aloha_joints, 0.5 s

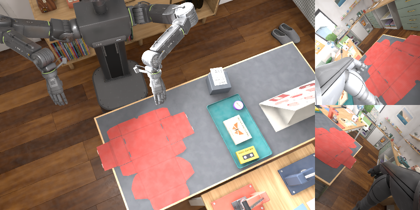R joints -1 121 25 123 103 -64 47, 434 -286 300, 0 0 -100, 100 0 0, 81, tips 13 -10 103, 18 89 104, 3 90 105, -11 90 102, -24 88 86. L joints 130 39 -114 104 87 -68 64, 551 138 265, 0 0 -100, -100 0 0, 81, tips 13 10 103, 18 -89 104, 3 -90 105, -11 -90 102, -24 -88 86. Torso joints 689. Base. Camera 1036 -34 1440, -34 13 -93, 30 95 3
[2.277, 0.685, -1.992, 1.812, 1.523, -1.188, 1.126, 1.00, 0.013, 0.010, 0.103, 0.018, -0.089, 0.104, 0.003, -0.090, 0.105, -0.011, -0.090, 0.102, -0.024, -0.088, 0.086, -0.010, 2.107, 0.435, 2.150, 1.789, -1.109, 0.813, 1.00, 0.013, -0.010, 0.103, 0.018, 0.089, 0.104, 0.003, 0.090, 0.105, -0.011, 0.090, 0.102, -0.024, 0.088, 0.086, 0.689, 0.000, 0.000, 0.000]

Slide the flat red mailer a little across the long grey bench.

[2.274, 0.691, -1.994, 1.812, 1.521, -1.184, 1.122, 1.00, 0.013, 0.010, 0.103, 0.018, -0.089, 0.104, 0.003, -0.090, 0.105, -0.011, -0.090, 0.102, -0.024, -0.088, 0.086, -0.018, 2.118, 0.440, 2.148, 1.791, -1.105, 0.817, 1.00, 0.013, -0.010, 0.103, 0.018, 0.089, 0.104, 0.003, 0.090, 0.105, -0.011, 0.090, 0.102, -0.024, 0.088, 0.086, 0.689, -0.017, -0.029, -0.143]
